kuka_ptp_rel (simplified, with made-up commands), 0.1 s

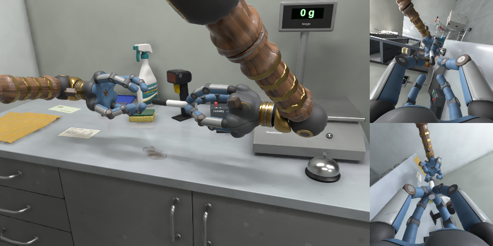R joints -16 71 132 46 -39 -111 -64, 778 6 174, 0 100 -1, 96 1 27, 12, tips 0 -15 179, 16 1 179, -1 17 178, -16 0 179. L joints 31 42 -36 39 111 -96 -44, 774 185 177, 3 -100 -2, -86 -2 -50, 50, tips 0 35 179, 34 0 179, 0 -35 179, -35 0 179. Torso joints 529. Camera 82 -337 430, 82 44 -36, 46 -89 -3

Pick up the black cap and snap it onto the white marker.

R: PTP_REL {A1 -0.55, A2 -0.07, A3 -1.34, A4 0.51, A5 -0.09, A6 1.38, A7 -2.46}
R: GRIP(0.0)
R: SET_thumb({thumb_x 0.0, thumb_y -1.2, thumb_z 0.2})
R: SET_middle({middle_x 0.0, middle_y 1.0, middle_z 1.0})
L: PTP_REL {A1 3.10, A2 -2.26, A3 -1.18, A4 6.23, A5 -2.57, A6 2.80, A7 3.33}
L: GRIP(51.3)
SET_torso({t1 0.9})
